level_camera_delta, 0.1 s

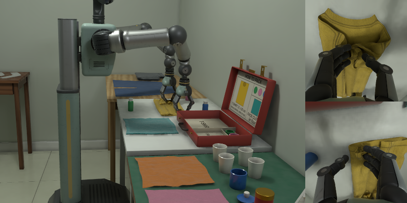R 191 503 1899, 0 100 1, -99 0 -14, 37, tips 0 -28 145, 23 26 147, 0 26 146, -23 26 147. L 119 496 2145, 0 100 -1, 99 0 15, 31, tips 0 24 145, 23 -21 147, 0 -25 147, -23 -21 147. Base. Camera 1312, 1 24 97, 100 -3 0

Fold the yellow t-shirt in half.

R500500500500500500499t500500500i500501500m500500500r500501500 L500500500500500500506t500505500i500495500m500499500r500495500 B500500500
